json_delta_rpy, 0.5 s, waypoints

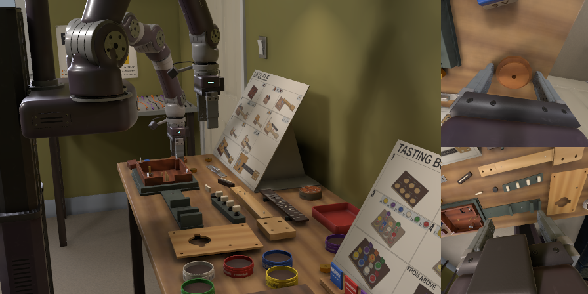R 349 38 256, 0 0 -100, 0 -100 0, 94. L 357 567 17, -1 0 -100, 0 100 0, 84. Base. Camera -4 -1408 549, 25 94 -24, 96 -27 -3

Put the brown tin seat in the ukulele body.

{"right": {"position": {"x": 0.3, "y": -0.7, "z": -0.4}, "rotation": {"roll": 0.0, "pitch": -0.1, "yaw": 0.0}}, "left": {"position": {"x": -0.1, "y": 0.1, "z": -0.7}, "rotation": {"roll": -0.1, "pitch": -0.5, "yaw": -0.1}, "grip": 0.47}, "base": {"forward": 0.0, "left": 0.1, "turn_left": 0.0}}
